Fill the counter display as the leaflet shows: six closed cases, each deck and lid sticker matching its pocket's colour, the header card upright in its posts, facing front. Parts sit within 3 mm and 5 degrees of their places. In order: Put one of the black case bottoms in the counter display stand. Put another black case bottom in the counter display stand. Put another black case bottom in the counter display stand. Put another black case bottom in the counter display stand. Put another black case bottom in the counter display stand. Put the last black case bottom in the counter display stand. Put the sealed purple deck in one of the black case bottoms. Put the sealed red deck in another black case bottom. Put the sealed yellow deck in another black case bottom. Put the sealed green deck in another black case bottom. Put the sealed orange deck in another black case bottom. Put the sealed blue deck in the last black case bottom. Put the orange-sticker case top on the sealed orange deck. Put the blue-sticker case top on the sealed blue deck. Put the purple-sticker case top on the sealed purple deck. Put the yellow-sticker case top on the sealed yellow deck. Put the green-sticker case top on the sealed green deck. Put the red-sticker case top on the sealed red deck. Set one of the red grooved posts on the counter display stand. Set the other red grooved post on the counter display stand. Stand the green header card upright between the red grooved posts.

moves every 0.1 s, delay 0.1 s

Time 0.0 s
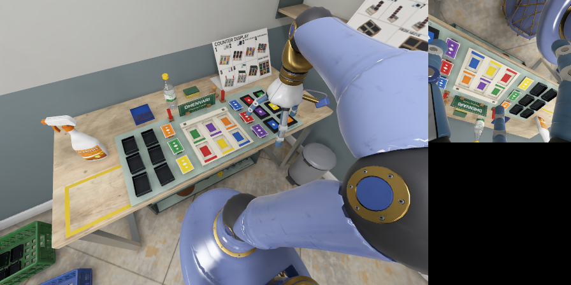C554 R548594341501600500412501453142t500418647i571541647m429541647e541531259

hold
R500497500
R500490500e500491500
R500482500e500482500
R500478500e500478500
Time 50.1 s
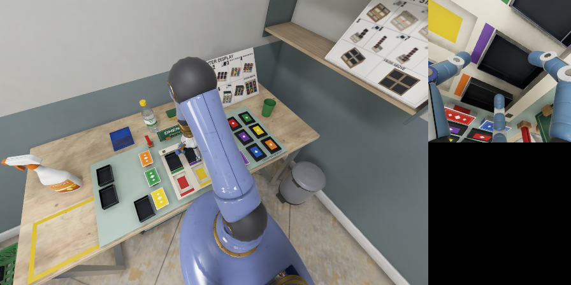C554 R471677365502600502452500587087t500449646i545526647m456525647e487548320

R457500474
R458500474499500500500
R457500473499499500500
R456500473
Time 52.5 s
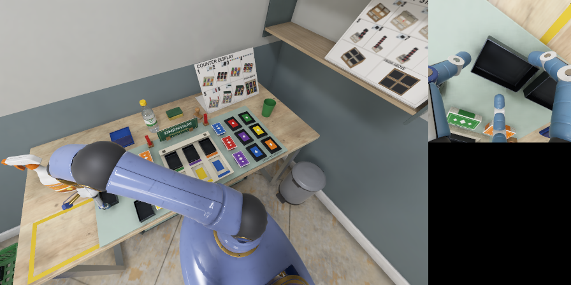C554 R384680312500600501449499586087t500449646i545526647m456525647e447571289

R501514498
R501511500
R500506500
R500502500
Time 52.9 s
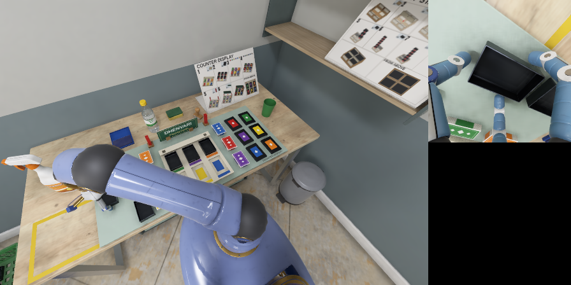C554 R384684312499600501449498586087t500449646i545526647m456525647e446573289

hold
Rt500506501i496498500m505498500
Rt500511501i491495500m510495500
Rt500512500i490494499m510494500
Rt500502500i494496500m505497500
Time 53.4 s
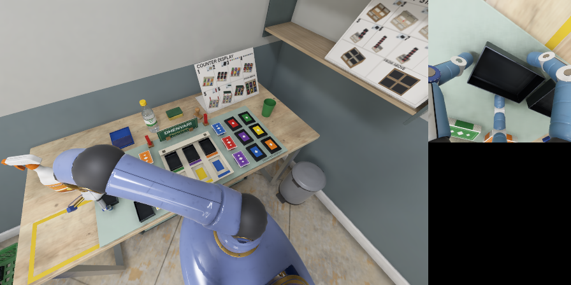C554 R384684312499600501449498586072t500457647i539523647m462522647e446573289

Rt500503499i496498499m504498499
Ri495497499m505497499
Rt500504499i495498499
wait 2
R500498500
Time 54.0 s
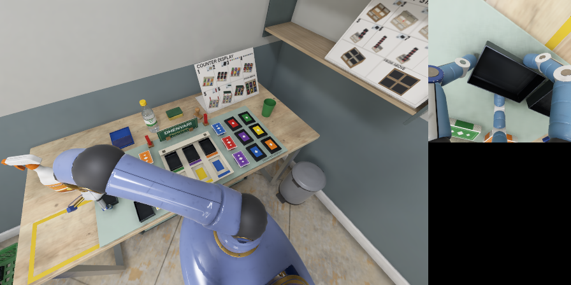C554 R384684312499600501449498586072t500457647i539522647m462521647e446573289

R500495500
R502486501
R506478501
R513478503
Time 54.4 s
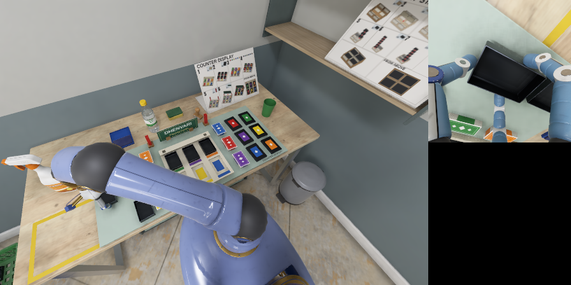C554 R386677312499600501449498586072t500457647i539522647m462521647e449569288

R521483505
R533490507500500499500
R544496508500501498500
R550499510500501498500
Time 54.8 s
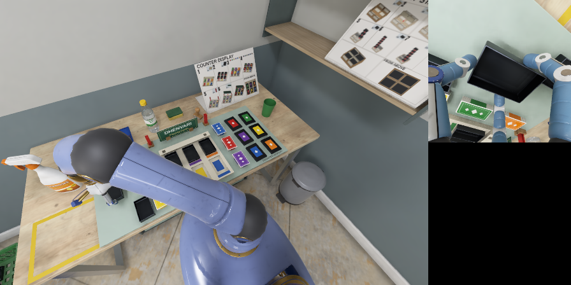C553 R399674315499600502450498586072t500457647i539522647m462521647e456558289

R552500511500501497500
R552499511
R551499511499500498500
R552500511499501498500
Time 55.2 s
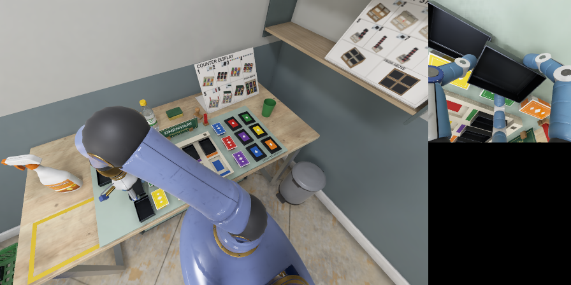C553 R422674320501600501450500587072t500457647i539522647m462521647e466549293

R552500511500501497500
R552499511
R552499511500501498500
R552500511500501498500
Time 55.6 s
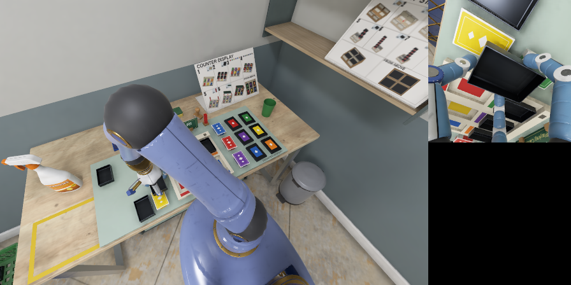C554 R448674325504600501452501587072t500457647i539522647m462521647e476542296

R550500511500501497500
R541502509
R531505506
R520510504
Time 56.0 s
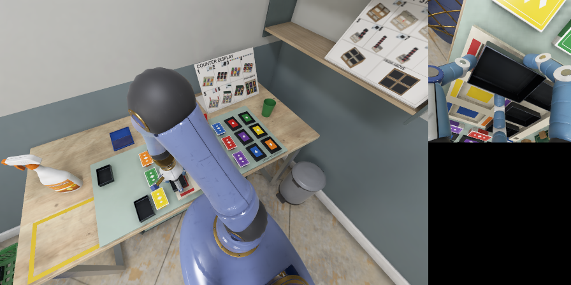C554 R463675328506600501452502588072t500457647i539522647m462521647e483539300

R509512502500500499500
R503508501i496497499m506498499
hold
R500500500
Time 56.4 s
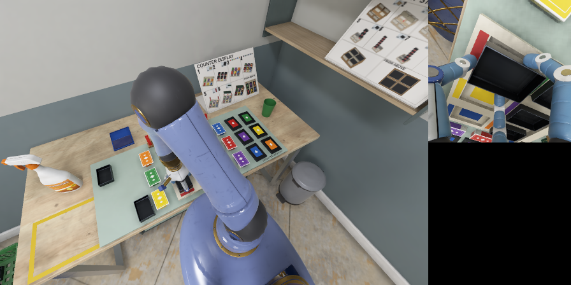C554 R466678329506600501452503588072t500457647i539522647m463522647e482541302

hold
hold
hold
R500502501499501500500
R499504501499502500500
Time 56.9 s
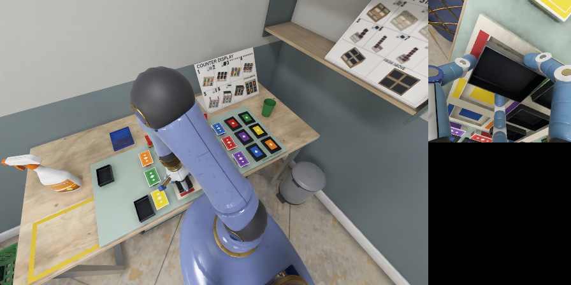C553 R466678329507600501452503588072t500457647i539522647m463522647e482542303

R499505501499502500500
R500503500
R500502500i494498499m504497499
R500502500
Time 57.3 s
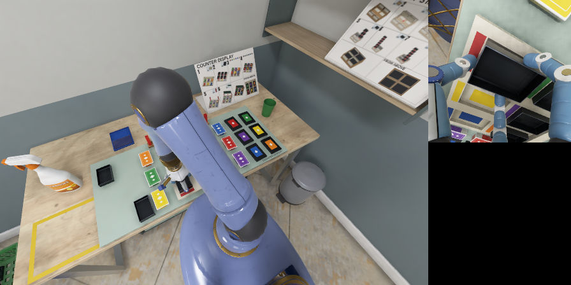C554 R465680329507600499454504589072t500457647i539522647m463522647e480543304

R499501500
R498500501
R498501501
R498501501500500501500
